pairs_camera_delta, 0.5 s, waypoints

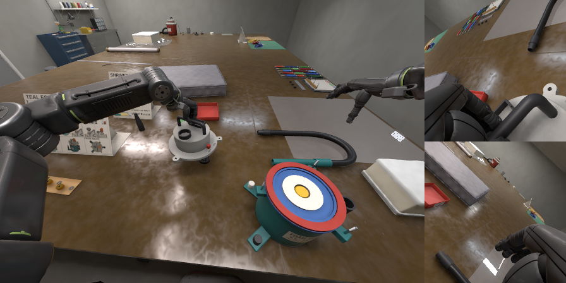R 383 -103 425, -3 53 85, -13 -84 52, 81, tips 13 -10 103, 18 89 104, 3 90 105, -11 90 102, -24 88 86. L -83 -79 557, 0 72 70, -57 57 -59, 1, tips 15 -31 104, 18 -46 106, 4 -45 106, -10 -48 101, -23 -44 91. Base. Head 5 43. Camera 569, 0 -73 -69

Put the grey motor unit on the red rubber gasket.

R: position x=+0 y=+1 z=-1 rotation rx=+0.0 ry=+0.3 rz=-0.1 thumb thumb_x=+0 thumb_y=+0 thumb_z=+0 middle middle_x=+0 middle_y=+0 middle_z=+0 ring ring_x=+0 ring_y=+0 ring_z=+0 | L: position x=+114 y=+8 z=-110 rotation rx=-0.3 ry=+15.5 rz=+14.8 grip=-1 thumb thumb_x=+1 thumb_y=-34 thumb_z=-20 index index_x=-3 index_y=+23 index_z=-12 middle middle_x=+0 middle_y=+10 middle_z=-7 ring ring_x=+1 ring_y=+2 ring_z=-1 little little_x=+0 little_y=+1 little_z=+0 | base forward=-1 left=+1 turn_left=+0.0
